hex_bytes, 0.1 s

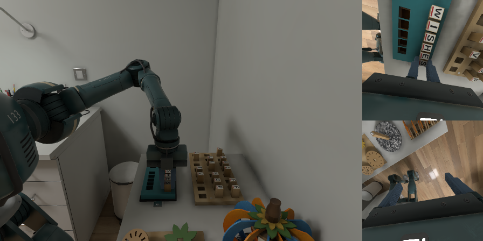R -208 142 -50, 0 100 0, -22 0 -97, 110. L -35 401 505, 0 100 -2, 100 0 3, 19. Base. Camera 432, 0 36 93, 100 -1 0

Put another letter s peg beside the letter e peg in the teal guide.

800800800800800800000800801805800800800B15800800800
